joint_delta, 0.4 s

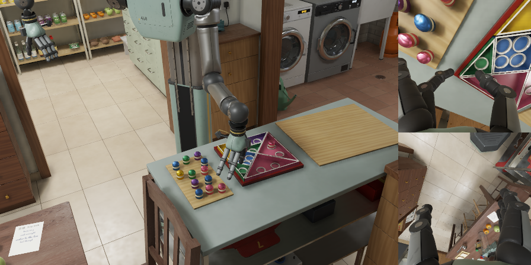R joints -29 135 26 108 -66 33 46, 491 -378 1253, 0 0 -100, 0 100 0, 126, tips 0 -75 145, 23 74 147, 0 74 147, -23 74 147. L joints 10 8 41 90 3 -101 -51, 423 544 898, 3 0 -100, -99 10 -3, 41, tips 0 30 145, 23 -102 129, 0 -28 147, -23 -100 131. Torso joints 907. Base. Camera 1507 1041 1817, -72 -44 -54, -49 87 -6

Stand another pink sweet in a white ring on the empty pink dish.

R502499500502499500500500m500500500r500500500 L596538408353513553566501t500500500i500500500m500500500r500497497 B500500500
